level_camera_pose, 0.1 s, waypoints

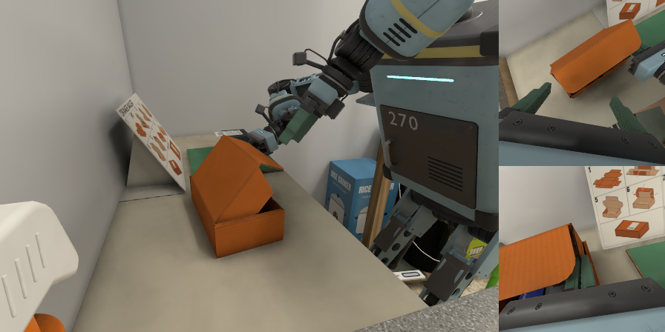R -50 250 693, -88 36 -32, -32 7 95, 2. L 92 150 535, -56 83 1, 37 24 90, 110. Base. Camera 377, 0 38 93, 100 1 0
R487562423412536468468507595002 L523538384444583501537524590110 B500500500

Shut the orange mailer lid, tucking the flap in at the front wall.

R487562424413537468468507595000 L512537385474596505573516567110
